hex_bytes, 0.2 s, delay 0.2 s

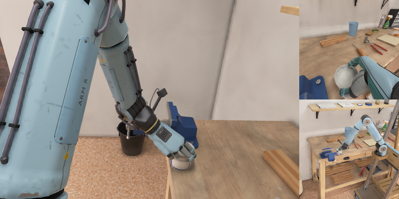R 123 488 570, 41 84 36, 67 0 -75, 72, tips 15 5 124, 24 93 125, 6 91 125, -10 40 61, -21 40 55. Camera 1434, 2 46 89, 100 -4 0

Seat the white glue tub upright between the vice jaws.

85A7FE76480080080065B80080080080080080080080080080180C7EB7FC80F7E6
